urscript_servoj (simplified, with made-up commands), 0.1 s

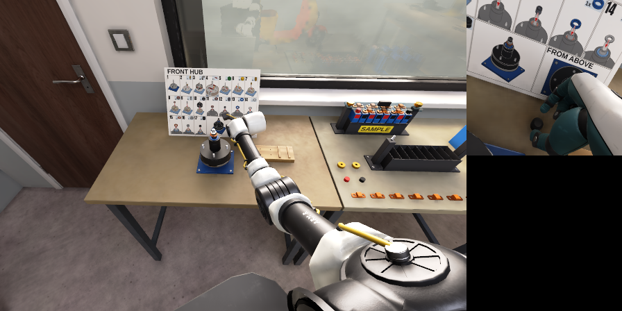R joints 42 13 52 5 -54 35, 669 -365 29, 17 26 -95, 81 -59 -1, 16, tips 15 25 124, 15 68 125, 6 43 74, -10 41 66, -21 39 60. Torso joints 400. Base. Head -27 46. Camera 70 -41 653, 61 -31 -73, -45 -89 0
servoj([0.7327, 0.2242, 0.8989, 0.0935, -0.9358, 0.6175])
rq_move(213)
set_thumb([0.015, 0.025, 0.124])
set_index([0.015, 0.068, 0.125])
set_middle([0.006, 0.043, 0.074])
set_ring([-0.010, 0.041, 0.066])
set_little([-0.021, 0.039, 0.060])
set_torso([0.400])
set_base([0.000, 0.000, 0.0000])
set_head([-0.4717, 0.8039])

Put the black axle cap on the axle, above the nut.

servoj([0.7388, 0.2183, 0.8591, 0.0877, -0.9010, 0.6182])
